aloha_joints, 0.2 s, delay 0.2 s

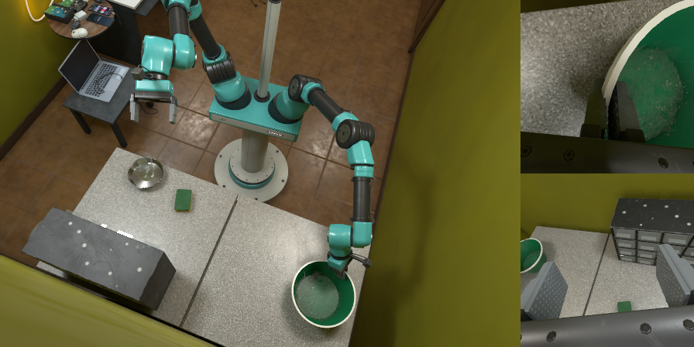R joints -24 10 85 -37 29 -158, 662 -196 584, 88 23 -42, 24 -97 -2, 94. L joints 19 48 57 138 -39 65, 812 518 84, 45 34 -82, 84 -47 26, 7. Camera 1168 176 1408, -46 -4 -89, -25 96 8
[0.340, 0.840, 0.999, 2.410, -0.677, 1.136, 0.08, -0.421, 0.174, 1.489, -0.638, 0.514, -2.762, 1.00]

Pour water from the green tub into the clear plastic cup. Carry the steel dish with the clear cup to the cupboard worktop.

[0.338, 0.842, 0.998, 2.397, -0.681, 1.143, 0.38, -0.421, 0.174, 1.489, -0.638, 0.514, -2.762, 1.00]
